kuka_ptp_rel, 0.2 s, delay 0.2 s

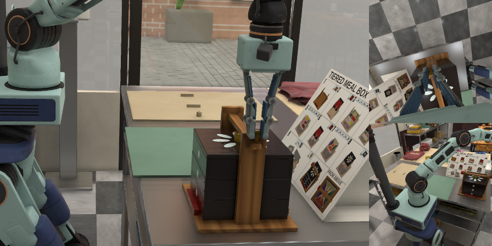R joints 36 52 -17 50 14 79 -139, 505 -447 231, 0 0 -100, -100 1 0, 14. Torso joints 378. Base. Camera 177 -1590 578, 15 95 -28, 99 -14 5

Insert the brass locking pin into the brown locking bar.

PTP_REL {A1 0.01, A2 0.16, A3 0.11, A4 0.70, A5 -0.01, A6 -0.86, A7 -0.10}
GRIP(6.1)
